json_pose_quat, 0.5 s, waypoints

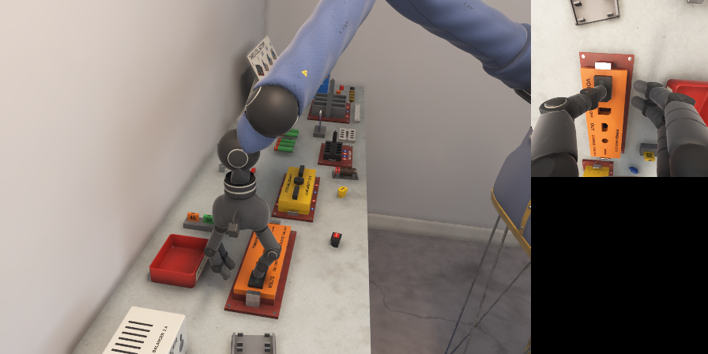R 790 217 66, -4 1 -100, 99 -12 -4, 41, tips 0 -33 176, 15 31 178, -15 31 178. Base. Camera 711 946 670, 5 -88 -47, -100 -8 4
{"arm": {"position": [0.790, 0.217, 0.066], "rotation": [0.017, -0.749, -0.662, 0.014], "gripper": 0.041, "thumb": [0.000, -0.033, 0.176], "index": [0.015, 0.031, 0.178], "middle": [-0.015, 0.031, 0.178]}, "base": [0.000, 0.000, 0.000]}

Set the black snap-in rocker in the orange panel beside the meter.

{"arm": {"position": [0.768, 0.195, 0.121], "rotation": [-0.004, -0.793, -0.605, -0.074], "gripper": 0.046, "thumb": [0.000, -0.035, 0.178], "index": [0.015, 0.033, 0.178], "middle": [-0.015, 0.034, 0.178]}}
